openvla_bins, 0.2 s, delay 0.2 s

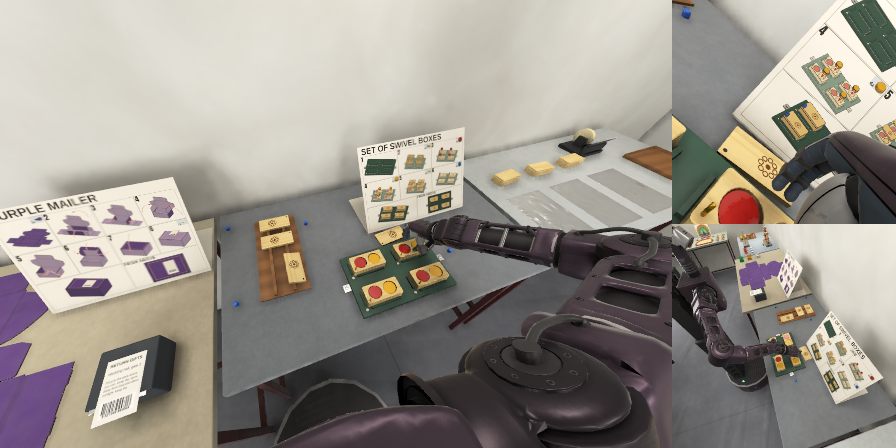R 240 59 719, -3 61 79, -33 -76 56, 37, tips 13 14 105, 20 64 106, 5 64 105, -8 33 55, -18 33 50. Base. Camera 646, 0 -66 -75

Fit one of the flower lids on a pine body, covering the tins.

109 118 136 127 145 146 72 128 131 127 128 126 128 128 126 127 128 128 128 128 128 128 128 128 128
